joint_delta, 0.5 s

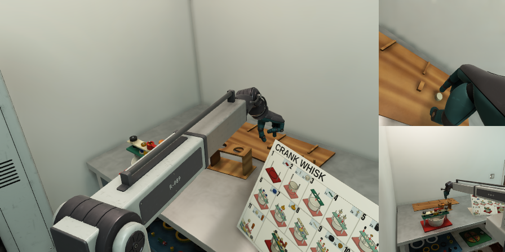R joints -27 87 255 -19 -55 33, 812 352 956, -1 0 -100, 100 1 -1, 18, tips 15 21 122, 15 73 123, 6 36 87, -8 31 78, -18 32 70. Torso joints 696. Base. Camera -44 -593 1701, 42 78 -47, 84 -53 -11

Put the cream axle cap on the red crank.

R535475532508538471501t500499500i500501500m500500500r500500500l501500501 B500500500
